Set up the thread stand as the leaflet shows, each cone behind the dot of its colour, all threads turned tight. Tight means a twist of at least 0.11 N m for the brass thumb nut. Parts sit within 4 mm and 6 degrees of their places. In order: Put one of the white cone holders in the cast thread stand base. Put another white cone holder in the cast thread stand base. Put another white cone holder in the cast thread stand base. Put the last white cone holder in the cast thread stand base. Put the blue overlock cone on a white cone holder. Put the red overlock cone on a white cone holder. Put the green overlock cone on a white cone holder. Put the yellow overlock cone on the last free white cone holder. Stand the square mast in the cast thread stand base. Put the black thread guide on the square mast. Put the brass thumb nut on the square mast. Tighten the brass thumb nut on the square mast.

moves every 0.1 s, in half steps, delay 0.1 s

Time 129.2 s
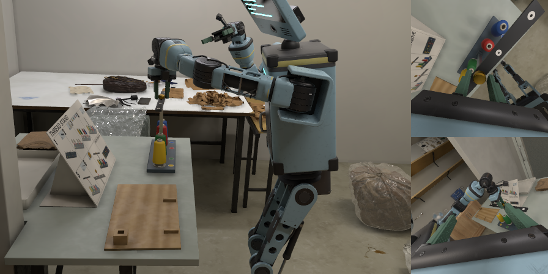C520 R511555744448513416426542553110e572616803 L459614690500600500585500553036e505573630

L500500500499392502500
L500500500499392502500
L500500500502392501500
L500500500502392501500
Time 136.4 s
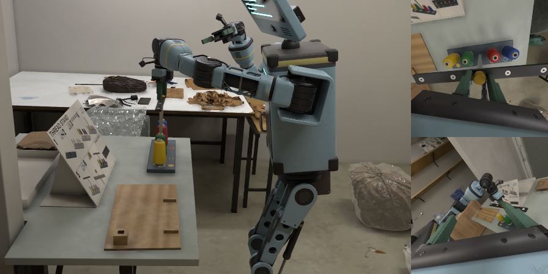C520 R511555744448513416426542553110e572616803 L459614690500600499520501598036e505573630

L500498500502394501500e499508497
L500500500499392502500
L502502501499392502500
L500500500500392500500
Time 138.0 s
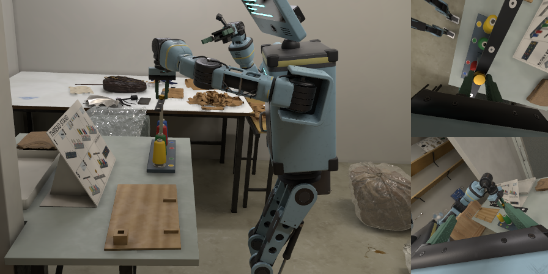C520 R511555744448513416426542553110e572616803 L459614690500600499401500489027e505574631

L500500500500604500500
L500500500501608498500
L500500500501608498500
L500500500501608498500
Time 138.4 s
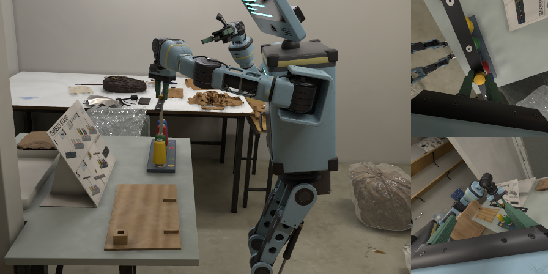C520 R511555744448513416426542553110e572616803 L459614690500600500421500562027e505573630

L501500498499608497500
L501500498498608499500
L502500501498608499500
L500500500499606497500
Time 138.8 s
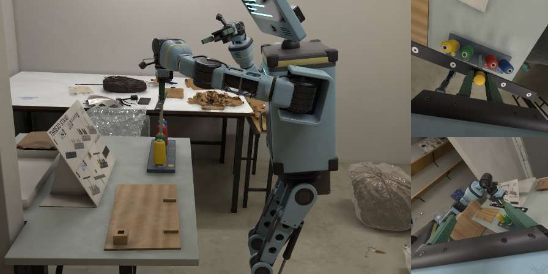C520 R511555744448513416426542553110e572616803 L459614690499600500491500600027e505573630

L501500498499606497500
L501500498498608499500
L501500498498608499500
L501500498498608499500
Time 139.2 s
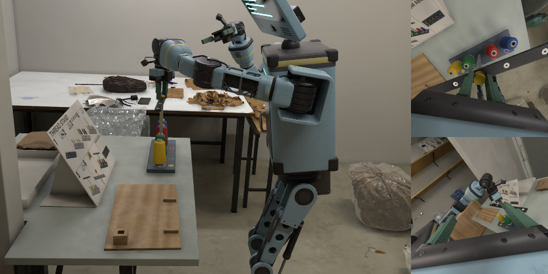C520 R511555744448513416426542553110e572616803 L459614690500600500566500575027e505573630

L500500500498608499500
L500500500498608499500
L500500500501608498500
L500500500501608498500
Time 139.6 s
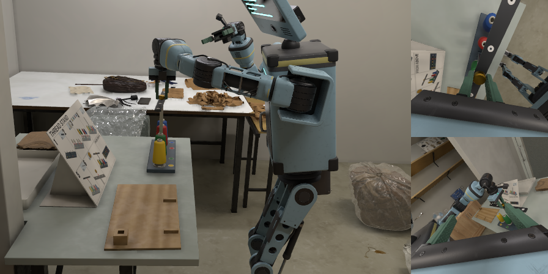C520 R511555744448513416426542553110e572616803 L459615690500600499600500503027e505573630

L500500500499606497500
L500500500499608497500
L503500499499608497500
L503500499499608497500
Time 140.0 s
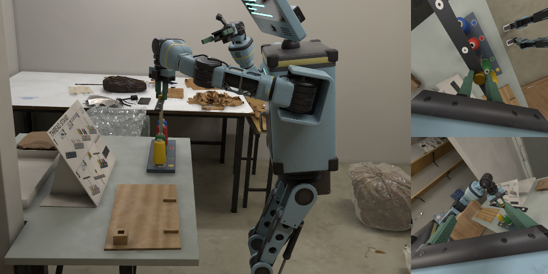C520 R511555744448513416426542553110e572616803 L459615690499600499571500430027e505573630

L501500498499608497500
L501500498499608497500
L501500498499606497500
L503500499499606497500
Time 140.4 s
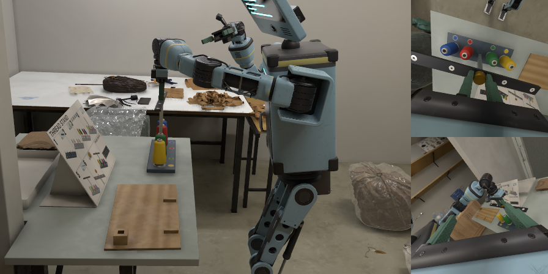C520 R511555744448513416426542553110e572616803 L459615690499600500498500400027e505572629

L503500499496608499500
L501500498498600499500
L501500498498562499500
L500500500498522499500
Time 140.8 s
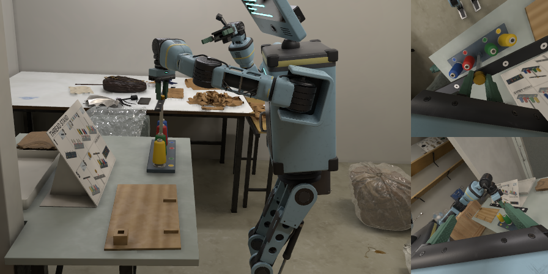C520 R511555744448513416426542553110e572616803 L459615690500600500431500428027e505572629

L500500500
hold
L501500498498500499510
L501500498498494499500
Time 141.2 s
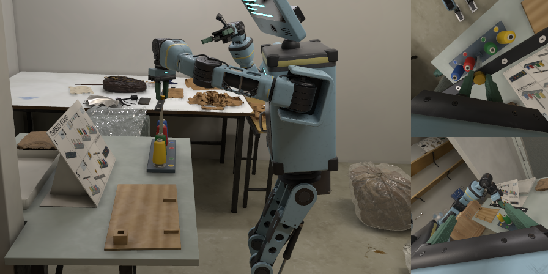C520 R511555744448513416426542553110e572616803 L459615690500600500428500431027e505572630

L500500500499480502500
L499500502499446502500
L500500500500412500500
L500500500500396500500
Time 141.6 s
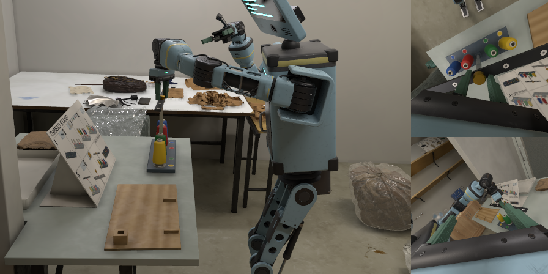C520 R511555744448513416426542553110e572616803 L459615690500600499451499413037e505572630

L500500500499392502500
L500500500499392502500e498508499
L500500500501392503500
L500502500502392501500
